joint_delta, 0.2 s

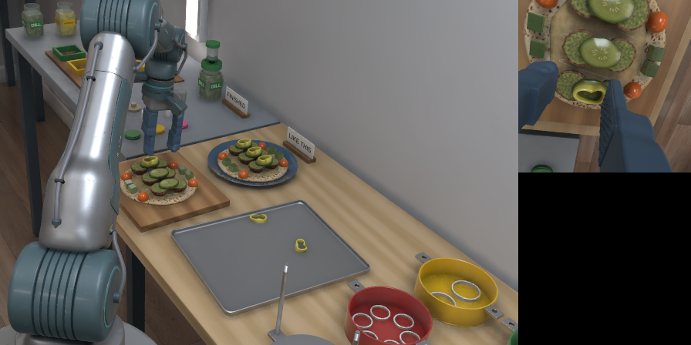R joints -34 42 78 6 63 -37, 544 373 101, -10 4 -99, -92 37 10, 42. Torso joints 167. Base. Camera -392 -594 868, 70 50 -52, 62 -78 9

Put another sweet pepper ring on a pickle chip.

R541469551491490387500 B500500500
